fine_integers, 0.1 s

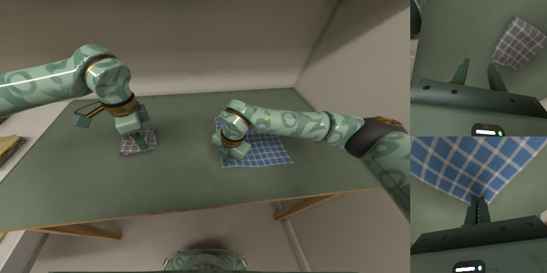R 448 -77 814, 1 1 -100, -64 -77 -1, 4. L 456 194 921, -1 0 -100, 90 43 -1, 40. Base. Head 0 50. Camera 194 0 1252, 64 0 -77, 0 -100 0
44824,-7738,81359,-29457,10636,-48,403,45576,19391,92087,-16794,-26511,116,4017,0,0,0,3,8743

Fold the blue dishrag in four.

42987,-6334,81107,-29488,10647,90,700,45587,19400,92082,-16796,-26515,120,4017,13,-16,2,6,8741
